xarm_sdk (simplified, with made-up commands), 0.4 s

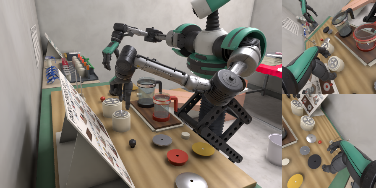R 483 -289 192, -12 -4 -99, 90 41 -13, 53, tips 15 13 124, 23 82 126, 6 81 126, -10 40 66, -21 39 60. L 559 129 146, 1 0 -100, 12 99 0, 66, tips 15 -6 124, 24 -87 126, 6 -88 125, -10 -40 66, -21 -39 60. Base. Camera 799 831 466, -38 -85 -36, -92 40 1
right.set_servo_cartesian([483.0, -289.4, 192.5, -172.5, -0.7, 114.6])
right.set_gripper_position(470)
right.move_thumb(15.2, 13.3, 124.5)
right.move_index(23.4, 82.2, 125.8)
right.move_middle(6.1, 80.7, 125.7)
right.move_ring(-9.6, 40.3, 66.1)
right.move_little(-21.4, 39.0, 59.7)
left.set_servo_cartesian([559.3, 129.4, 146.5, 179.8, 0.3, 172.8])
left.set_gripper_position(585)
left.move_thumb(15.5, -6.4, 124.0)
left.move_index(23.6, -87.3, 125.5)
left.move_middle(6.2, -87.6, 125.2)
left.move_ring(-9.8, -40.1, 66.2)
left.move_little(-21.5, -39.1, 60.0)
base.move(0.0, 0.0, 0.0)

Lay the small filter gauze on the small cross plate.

right.set_servo_cartesian([433.1, -304.8, 142.3, -159.7, -0.3, 89.4])
right.set_gripper_position(220)
right.move_thumb(15.2, 28.2, 124.5)
right.move_index(23.5, 68.5, 125.9)
right.move_middle(6.1, 66.6, 125.8)
right.move_ring(-9.6, 39.6, 66.1)
right.move_little(-20.9, 39.0, 59.3)
left.set_servo_cartesian([538.1, 218.6, 182.3, 180.4, 0.1, 199.2])
left.set_gripper_position(589)
left.move_thumb(15.3, -6.3, 124.0)
left.move_index(23.7, -87.2, 125.6)
left.move_middle(5.5, -87.5, 125.2)
left.move_ring(-9.8, -40.1, 66.6)
left.move_little(-21.3, -39.1, 60.3)
